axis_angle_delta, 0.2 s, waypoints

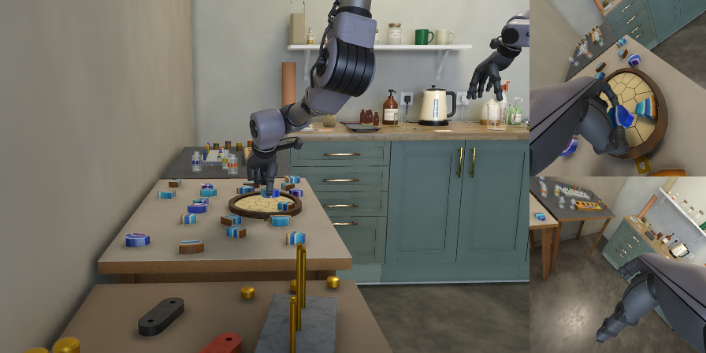R 344 -357 303, 0 0 -100, 100 0 0, 96, tips 15 -12 123, 26 105 124, 5 106 125, -16 106 122, -40 102 103. L 330 331 53, -1 -1 -100, -98 19 1, 20, tips 15 -23 108, 23 -70 110, 5 -45 63, -12 -43 56, -28 -40 51. Base. Camera -933 742 375, 93 -30 -20, -30 -95 0

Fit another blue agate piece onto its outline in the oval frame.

right position: 0.0 0.0 0.0
left position: 1.8 0.8 -0.1; rotation: 0.03 -0.01 1.00 19.0; gripper: 0.5; thumb: 0.1 -0.7 -0.2; index: -0.1 0.8 -0.3; middle: 0.0 0.0 0.0; ring: 0.0 0.0 0.0; little: 0.0 0.0 0.0
base: 0.0 0.0 0.0
